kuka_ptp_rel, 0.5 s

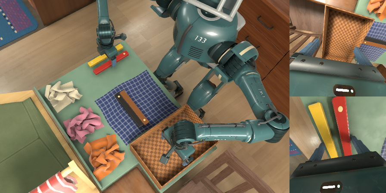R joints 97 62 -105 122 -92 81 -119, 379 -246 18, 0 0 -100, 1 100 0, 86. L joints 128 56 -114 93 110 -97 34, 460 328 205, 0 0 -100, 0 -100 0, 110. Torso joints 247. Base. Camera 734 437 1212, -28 -31 -91, -79 61 4

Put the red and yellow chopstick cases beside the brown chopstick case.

R: PTP_REL {A1 -0.29, A2 -0.06, A3 -0.04, A4 -0.10, A5 -0.23, A6 -0.16, A7 -0.49}
R: GRIP(82.6)
L: PTP_REL {A1 0.08, A2 -0.08, A3 0.04, A4 -0.12, A5 0.07, A6 -0.12, A7 -0.03}
SET_torso({t1 -1.1})
